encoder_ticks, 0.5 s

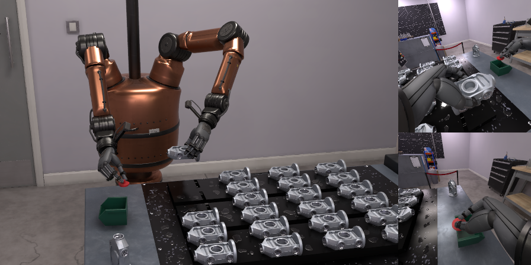R joints -6 73 -16 74 -1 -23 56, 719 -109 95, 48 56 -68, 76 -65 0, 0, tips 12 29 105, 13 47 106, 5 37 57, -8 35 50. L joints 32 60 26 94 -71 -12 52, 601 115 127, 7 -65 -76, -99 1 -10, 49, tips 13 -7 105, 18 -68 105, 3 -68 105, -11 -68 102. Torso joints 307. Camera 2151 -170 747, -92 20 -33, 21 98 1
1983,2880,1862,2890,2038,1782,2690,0,12,29,105,13,47,106,5,37,57,-8,35,50,2414,2728,2344,3121,1242,1913,2641,49,13,-7,105,18,-68,105,3,-68,105,-11,-68,102,307

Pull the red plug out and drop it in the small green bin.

2035,2975,1854,2738,2062,1827,2691,0,13,36,103,14,40,104,5,37,57,-8,35,50,2415,2727,2345,3122,1241,1913,2642,34,15,-42,96,18,-48,101,4,-57,102,-11,-64,102,307
